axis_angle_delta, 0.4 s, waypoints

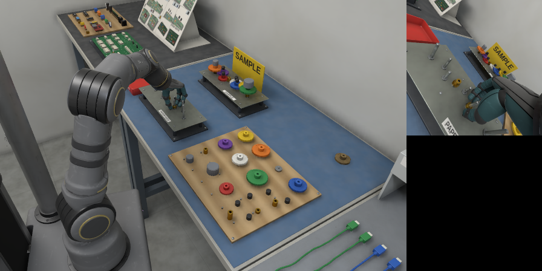R 328 391 48, 0 0 -100, 89 46 0, 19, tips 13 23 105, 19 55 105, 5 54 105. Base. Camera 179 -505 669, 20 74 -64, 97 -25 1

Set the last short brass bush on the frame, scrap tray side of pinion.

position: 0.2 -0.6 4.0; gripper: 1.8; thumb: 0.0 0.1 0.0; index: 0.0 0.0 0.0; middle: 0.0 0.0 0.0
base: 0.0 0.0 0.0
